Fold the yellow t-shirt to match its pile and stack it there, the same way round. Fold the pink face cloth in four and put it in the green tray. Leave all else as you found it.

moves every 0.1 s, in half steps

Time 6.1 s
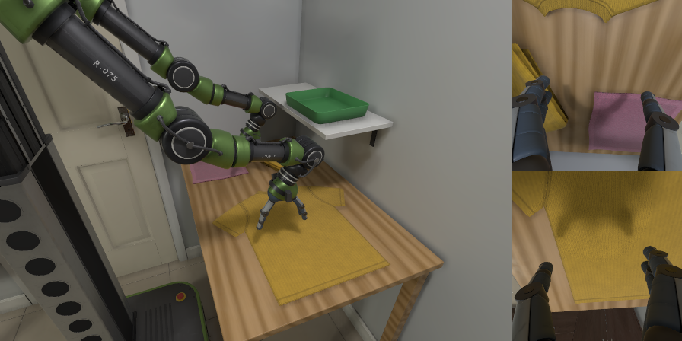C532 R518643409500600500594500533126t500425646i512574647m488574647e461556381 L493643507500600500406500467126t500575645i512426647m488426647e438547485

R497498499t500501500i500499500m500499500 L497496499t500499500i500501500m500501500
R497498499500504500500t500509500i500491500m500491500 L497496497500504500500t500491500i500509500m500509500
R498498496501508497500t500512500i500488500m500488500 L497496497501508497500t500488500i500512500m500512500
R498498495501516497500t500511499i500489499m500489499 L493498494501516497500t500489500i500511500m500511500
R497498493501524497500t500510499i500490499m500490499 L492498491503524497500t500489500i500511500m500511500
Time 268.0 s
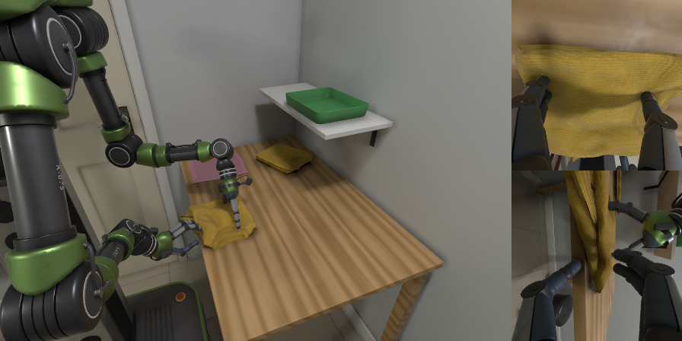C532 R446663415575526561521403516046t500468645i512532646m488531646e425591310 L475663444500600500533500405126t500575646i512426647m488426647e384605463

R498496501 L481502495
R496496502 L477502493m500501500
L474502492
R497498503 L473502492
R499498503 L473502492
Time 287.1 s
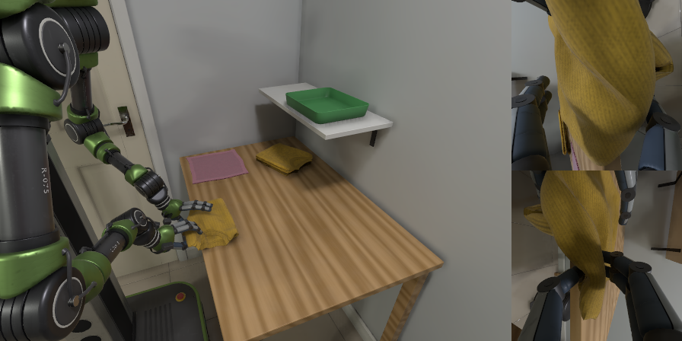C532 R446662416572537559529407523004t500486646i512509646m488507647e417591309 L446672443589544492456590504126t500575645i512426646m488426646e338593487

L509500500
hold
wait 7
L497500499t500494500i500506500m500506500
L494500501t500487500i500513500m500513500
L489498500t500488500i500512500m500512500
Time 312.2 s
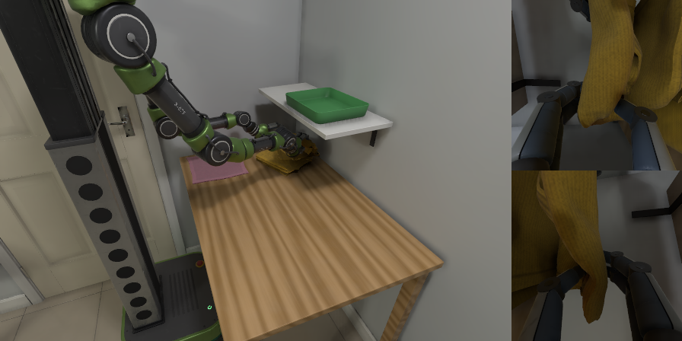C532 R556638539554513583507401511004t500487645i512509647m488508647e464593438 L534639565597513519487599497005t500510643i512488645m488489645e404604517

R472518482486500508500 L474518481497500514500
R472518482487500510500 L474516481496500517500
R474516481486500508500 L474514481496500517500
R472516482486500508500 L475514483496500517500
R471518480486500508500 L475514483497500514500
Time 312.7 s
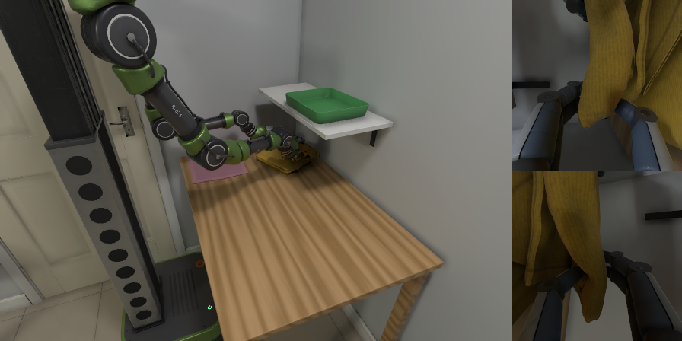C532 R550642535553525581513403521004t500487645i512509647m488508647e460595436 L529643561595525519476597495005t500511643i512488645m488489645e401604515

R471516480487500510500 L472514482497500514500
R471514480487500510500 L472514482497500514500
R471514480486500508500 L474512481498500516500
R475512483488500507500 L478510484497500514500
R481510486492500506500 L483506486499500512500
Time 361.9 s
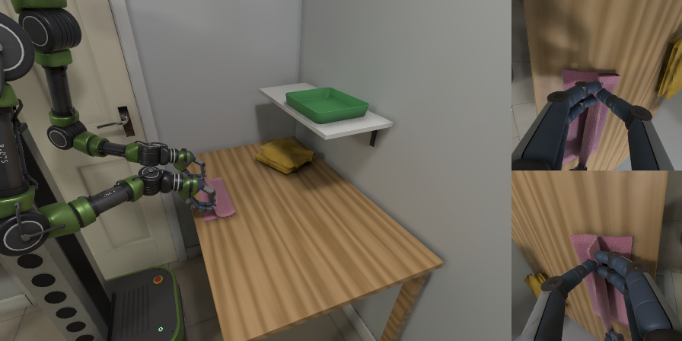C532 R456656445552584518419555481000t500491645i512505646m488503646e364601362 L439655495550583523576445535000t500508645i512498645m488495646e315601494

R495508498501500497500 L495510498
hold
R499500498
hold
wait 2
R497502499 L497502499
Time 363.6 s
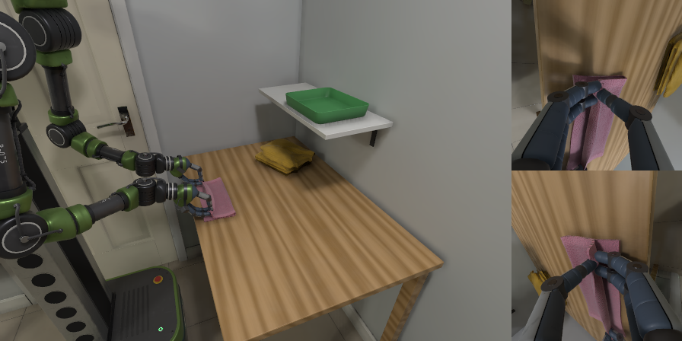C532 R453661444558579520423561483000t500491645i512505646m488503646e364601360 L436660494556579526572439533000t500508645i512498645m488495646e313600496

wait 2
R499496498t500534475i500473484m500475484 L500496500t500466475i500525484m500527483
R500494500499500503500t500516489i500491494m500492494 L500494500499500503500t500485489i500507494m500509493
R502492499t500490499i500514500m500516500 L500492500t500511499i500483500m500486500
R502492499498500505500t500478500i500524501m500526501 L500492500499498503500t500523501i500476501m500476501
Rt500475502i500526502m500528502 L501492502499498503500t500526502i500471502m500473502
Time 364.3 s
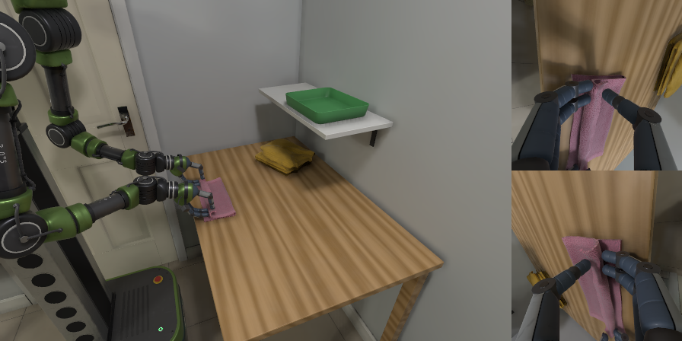C532 R453660444557580520422560482026t500478645i512521646m488520646e364601360 L436659494554580526572440534024t500522645i512481646m488480646e313600496

R500492500t500484501i500517501m500517501 L500492500497500503500t500516501i500482501m500484501
R500492500499500503500t500495500i500506500m500506500 L500492500498500505500t500505500i500493500m500494500
R500492500500500504500 L500492500i500499500
R500492500498500505500t500501500i500499500m500499500 L500492500499500503500m500501500
R500492500 L500492500499500503500
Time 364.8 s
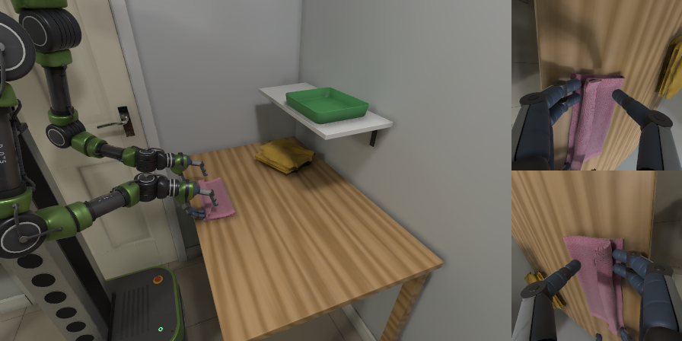C532 R453658444554582519420557482045t500468645i512531647m488531646e364601360 L436658494552582525574442535045t500531645i512469646m488469647e313600495

R500492500499500503500 L500492500497500503500
R500492500499500503500 L500494500
L500494500499500503500
L500496500
L500498500
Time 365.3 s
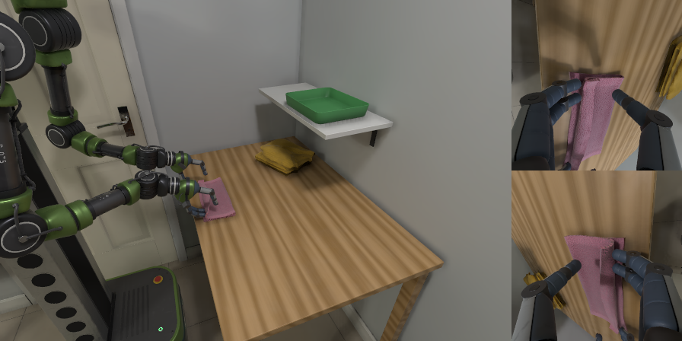C532 R453657444553583518419556481044t500469645i512530647m488530646e363601360 L436657494551583524575444535045t500531645i512469646m488470647e313600495

hold
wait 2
R498500501500500504500t500496500i500504500m500505500 L499498498497500503500t500505500i500495500m500495500
R499498503497500508500t500487500i500513500m500513500 L501498497497500508500t500513500i500487500m500487500
R498498505496500515500t500487500i500513500m500513500 L500498496493500514500t500513500m500487500
R497498508493500518500 L500498496493500518500
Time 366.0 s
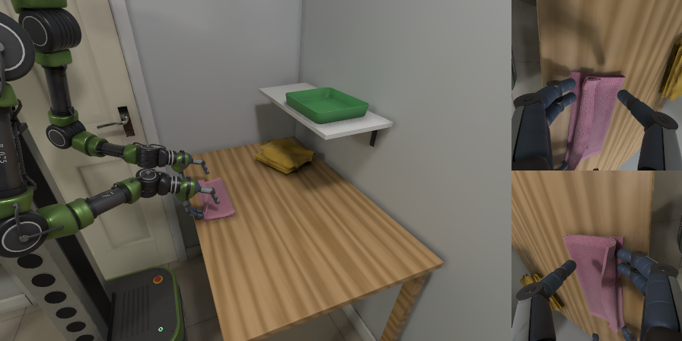C532 R453657445550585517417553481064t500459645i512540647m488540647e364601361 L436657494548585522577447536065t500542645i512460646m488460647e314600494

R497498508493500523500 L499498494490500522500i500496500
R495498509492500526500 L500498491489500525500
R495498509490500526500 L500498491487500525500
R492496512491500528500 L500498491488500527500
R492498512491500528500 L500498489488500527500
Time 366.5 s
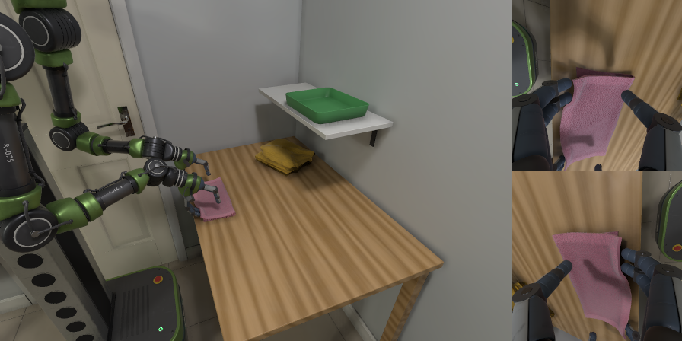C532 R452657446534593512409536478071t500455645i512543647m488544646e366603367 L436657493533593515584464540072t500545645i512456646m488457647e319602492

R492498512489500531500 L501498488486500528500
R493504514488500533500 L501504488485500531500
R495506518488500533500 L503508488484500533500
R496510517489500535500 L506512489484502533500
R498512516488498533500 L507512490486502532500
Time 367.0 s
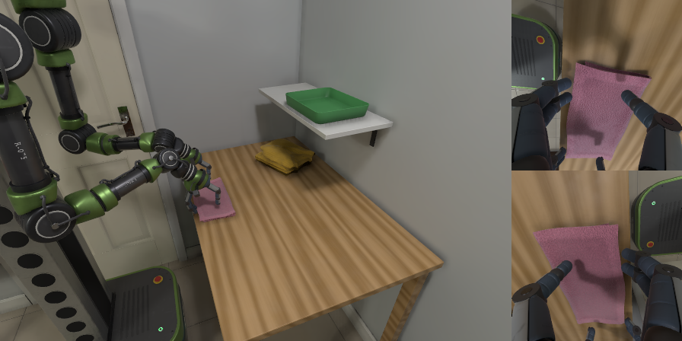C532 R450658449512599504404513476071t500455645i512543647m488544646e372604376 L436658490511599505590487542072t500545645i512456646m488457647e328604489

R498514510491498528500 L506512493488500527500
R498514505493500523500 L501512497490500522500
R496512502494500516500 L499512498494500516500
R496508500496500511500 L495508498496500511500
R487504495 L489504496
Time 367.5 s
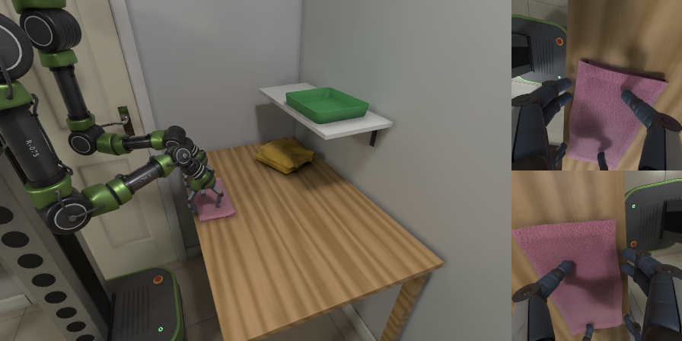C532 R450661451496600499403496475071t500455645i512543647m488544646e377605382 L437661489496600498591504542072t500545645i512456646m488457647e337605488

R479502492 L477502493
R471500489 L469502489
R464500487 L464500487
R461500486 L462498488
R462498488 L461498486
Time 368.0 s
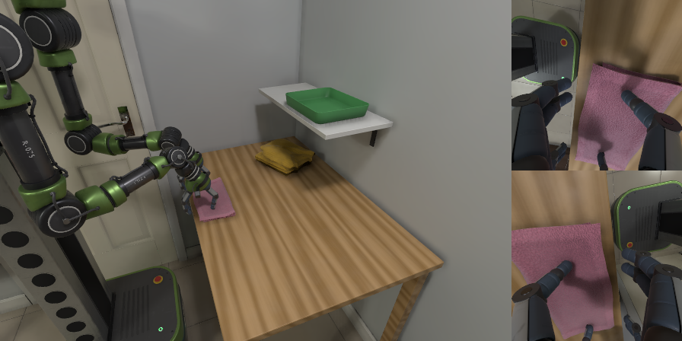C532 R444662449495600498403495475071t500455645i512543647m488544646e375605379 L431661487495600498590505542072t500545645i512456646m488457647e332604489

R461500486 L461500486
R464498487 L461500486
R461500486 L462500488
R464500487 L464500487
R467500488 L468500488
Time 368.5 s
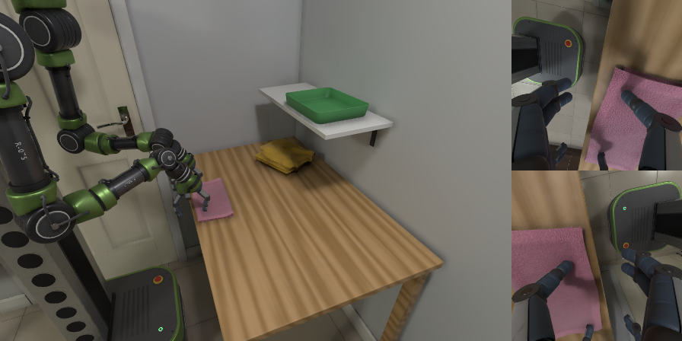C532 R437662446495600498403495475071t500455645i512543647m488544646e371604373 L424661485495600498590505542072t500545645i512456646m488457647e325603490

R472500491 L472500491
hold
hold
hold
hold
hold
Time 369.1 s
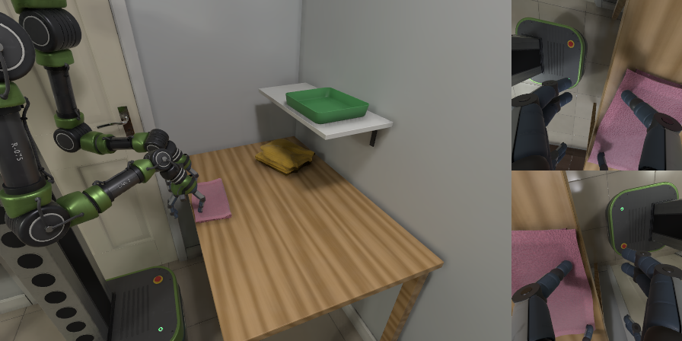C532 R433662445495600498403495475071t500455645i512543647m488544646e370604371 L420662484495600498590505542072t500545645i512456646m488457647e322603491

hold
hold
L498500496
hold
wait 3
R497494499 L498494501
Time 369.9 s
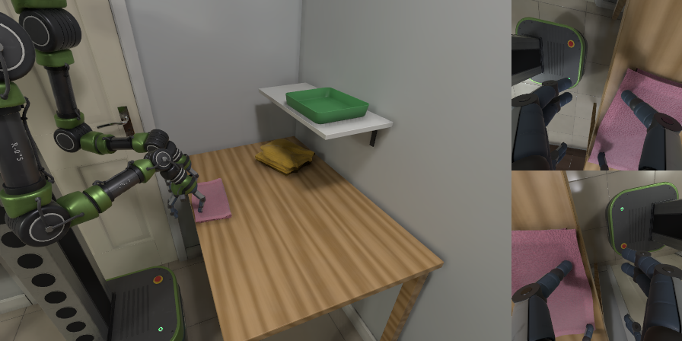C532 R433662445495600498403495475071t500455645i512543647m488544646e370604371 L420662483495600498590505542072t500545645i512456646m488457647e322603491

R497482499e500482500 L498480501e500482500
R497464499e500464500 L498462501e500464500
R497446499e500448500 L499446498e500448500
R497440499e500444500 L497442499e500444500
R499444498e500444500 L497446499e500444500
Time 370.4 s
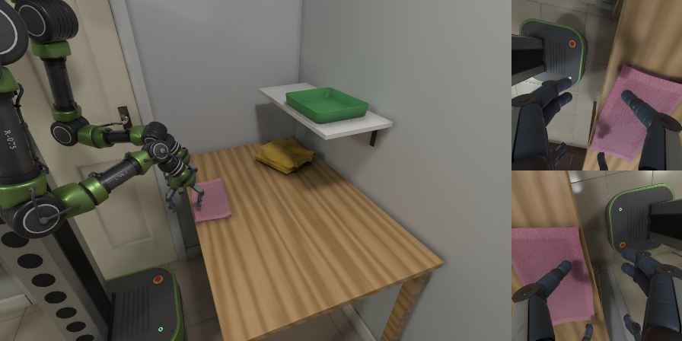C532 R433653445495600498403495475071t500455645i512543647m488544646e370597371 L420653483495600498590505542072t500545645i512456646m488457647e322596491

R500458500e500454500 L498458501e500454500
R500478500
hold
hold
hold
R501498493501508497500t500505500i500495500m500495500 L501498497500496500500t500493500i500507500m500507500
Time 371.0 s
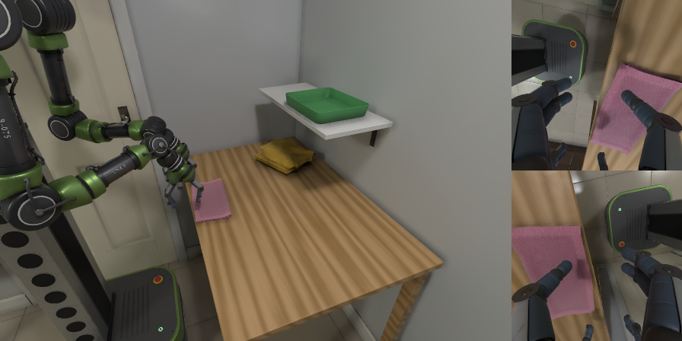C532 R433649445495600498403495475071t500455645i512543647m488544646e370591371 L420649483495600498590505542072t500545645i512456646m488457647e322590491

R503496488500518496500 L503500497501492497500t500487500i500512500m500512500
R507496477501530493500t500505500i500495500m500495500 L506502493501486497500t500487500i500512500m500512500
R511496469504540489500t500501500i500499500m500499500 L509502492503482497500t500496500i500503500m500503500
R512496462505546487500t500511499i500492499m500492499 L512502488503478497500t500483496i500513497m500513497
R515496459504548485500t500503500i500497500m500497500 L514502487503476497500t500497500i500502500m500503500
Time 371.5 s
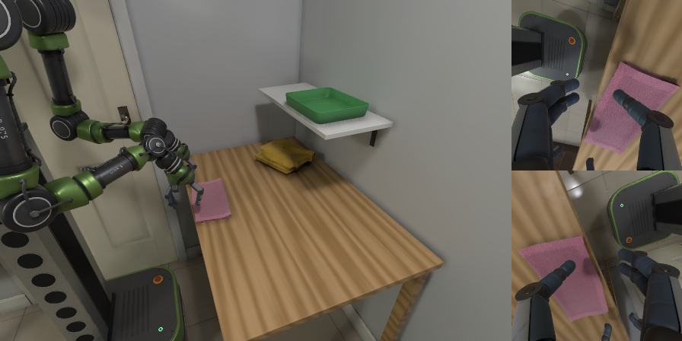C532 R435649441500600501400500496059t500462645i512538647m488538646e368591369 L422650482497600499586503551044t500530645i512469646m488469646e324591492

R515496459506548484500t500511498i500491499m500491499 L516502486501476497500t500483496i500514498m500514498
R516496456506548484500t500497501i500501501m500501501 L515502485501476497500t500505502i500498501m500498501
R518496451509548485500 L517500484501474497500
R520496445511548484500t500495501i500504500 L520500480503474497500
R522496440512548484500 L521502478503474497500
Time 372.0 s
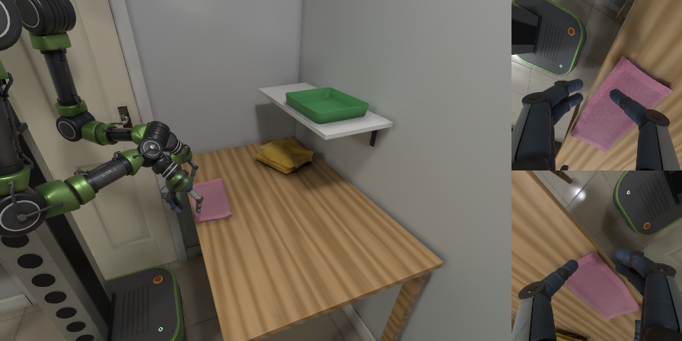C532 R439648431511599505405510530055t500463646i512535647m488535647e365590365 L426650479499600499576501566040t500529645i512472646m488472646e330592491

R520496437512548484500 L522502475503474497500
R522496436513546485500 L523502473501472497500
R522496436515546485500 L525500472501472497500
R522496436517546484500 L525502472501472497500
R521496438517546484500 L527502471501474497500
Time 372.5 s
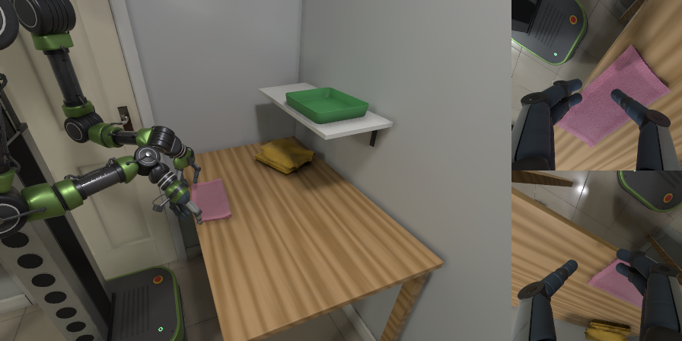C532 R445648418524597509422514561056t500463646i512536646m488536647e358588362 L431651474501600501561499579041t500530645i512471646m488471646e338592489

R520496441520544485500 L526502469501474497500
R519496444520544485500 L526500469501474497500
R516498447522544486500 L526500469501472497500
R515498454522544486500 L524502470501472497500
R511498460525542487500 L524502470502474499500
